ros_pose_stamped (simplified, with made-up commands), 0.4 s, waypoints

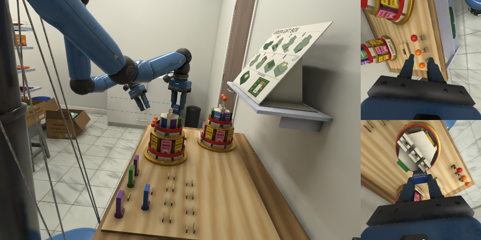R 527 160 241, 1 -1 -100, -75 66 -1, 35. L 385 408 151, 46 -35 -81, -59 56 -58, 36. Base. Camera 339 -821 523, 20 92 -33, 98 -17 11
right_pose: {position: {x: 0.5266, y: 0.1605, z: 0.2415}, orientation: {x: -0.411, y: 0.912, z: -0.005, w: 0.002}}
right_gripper: {position: 0.0351}
left_pose: {position: {x: 0.3848, y: 0.4077, z: 0.1515}, orientation: {x: -0.386, y: 0.871, z: -0.267, w: 0.147}}
left_gripper: {position: 0.0357}
base: {forward: 0.0000, left: 0.0000, turn_left: 0.000}

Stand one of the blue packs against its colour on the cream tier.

right_pose: {position: {x: 0.5247, y: 0.1591, z: 0.2248}, orientation: {x: -0.411, y: 0.912, z: -0.001, w: 0.001}}
right_gripper: {position: 0.0327}
left_pose: {position: {x: 0.3844, y: 0.4076, z: 0.1517}, orientation: {x: -0.386, y: 0.871, z: -0.267, w: 0.148}}
base: {forward: -0.0002, left: 0.0002, turn_left: 0.000}
